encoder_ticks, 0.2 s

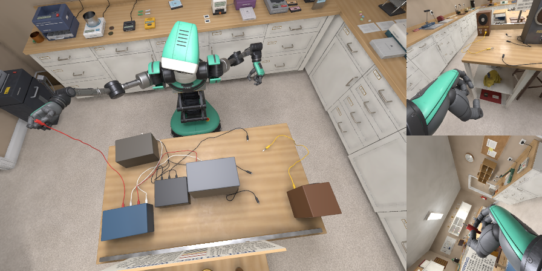R joints 132 55 -52 50 74 -37 90, 683 -523 542, 80 51 31, 55 -84 -1, 1, tips 19 35 106, 19 56 108, 6 46 62, -10 44 56, -22 42 50. L joints 142 143 -64 135 109 -95 39, 257 446 123, 27 -39 -88, -82 -57 0, 17, tips 17 -24 106, 17 -70 108, 6 -43 75, -10 -40 66, -21 -39 60. Torso joints 101. Base. Camera 1073 79 1110, -43 0 -90, 10 99 -5
3555,2673,1454,2613,2890,1622,3074,1,19,35,106,19,56,108,6,46,62,-10,44,56,-22,42,50,3660,3680,1322,3585,3284,968,2487,17,17,-24,106,17,-70,108,6,-43,75,-10,-40,66,-21,-39,60,101,0,0,2048

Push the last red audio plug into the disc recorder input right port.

3571,2659,1472,2538,2906,1621,3006,0,21,47,100,21,45,101,6,46,62,-10,43,55,-21,42,50,3661,3680,1321,3583,3284,968,2486,17,18,-24,107,17,-69,108,6,-43,75,-10,-40,65,-22,-39,60,101,0,0,2048
